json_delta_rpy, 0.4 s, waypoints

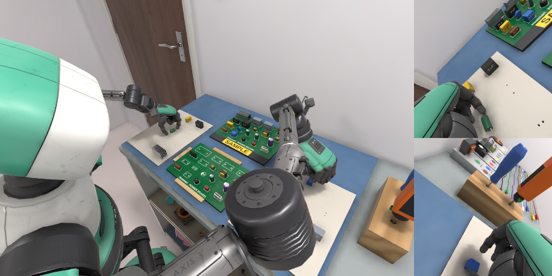R 668 -81 59, 0 -1 -100, 34 -94 0, 21, tips 15 21 124, 15 71 125, 7 44 74, -10 40 66, -21 39 59. L 393 389 37, -2 4 -100, -97 -24 1, 24, tips 15 -20 124, 15 -74 125, 7 -44 74, -10 -41 66, -22 -39 60. Base. Camera 271 -308 551, 28 71 -64, 89 -44 -10

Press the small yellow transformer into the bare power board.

{"right": {"position": {"x": 0.2, "y": -0.1, "z": 0.0}, "thumb": {"thumb_x": 0.0, "thumb_y": 0.3, "thumb_z": 0.0}, "index": {"index_x": -0.2, "index_y": -0.1, "index_z": 0.0}, "middle": {"middle_x": -0.1, "middle_y": 0.0, "middle_z": 0.1}, "ring": {"ring_x": -0.1, "ring_y": 0.3, "ring_z": -0.5}, "little": {"little_x": 0.6, "little_y": 0.1, "little_z": -0.4}}, "left": {"position": {"x": 3.0, "y": 1.2, "z": 21.3}, "rotation": {"roll": -0.1, "pitch": 0.1, "yaw": 0.0}, "thumb": {"thumb_x": 0.0, "thumb_y": -0.5, "thumb_z": 0.0}, "index": {"index_x": -0.4, "index_y": 0.5, "index_z": 0.0}, "middle": {"middle_x": 0.0, "middle_y": 0.0, "middle_z": 0.1}, "ring": {"ring_x": -0.1, "ring_y": -0.1, "ring_z": 0.0}, "little": {"little_x": 0.9, "little_y": 0.1, "little_z": -0.8}}, "base": {"forward": 0.2, "left": 0.1, "turn_left": 0.0}}
